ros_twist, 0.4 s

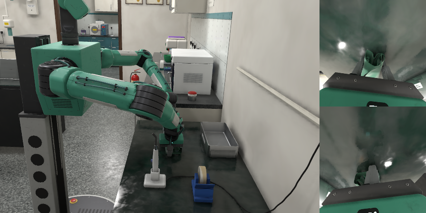R 517 -33 780, -4 36 -93, -100 -10 0, 0. L 518 210 775, 3 -41 -91, 100 9 0, 49. Base. Camera 495 -1203 1421, -3 95 -32, 100 4 3

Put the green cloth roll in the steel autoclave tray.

right_twist: {linear: {x: -0.004, y: 0.031, z: -0.001}, angular: {x: 0.00, y: 0.01, z: -0.01}}
right_gripper: {position: 0.000}
left_twist: {linear: {x: 0.000, y: 0.000, z: 0.000}, angular: {x: 0.00, y: 0.00, z: 0.00}}
left_gripper: {position: 0.039}
cmd_vel: {linear: {x: 0.000, y: 0.000}, angular: {z: 0.000}}
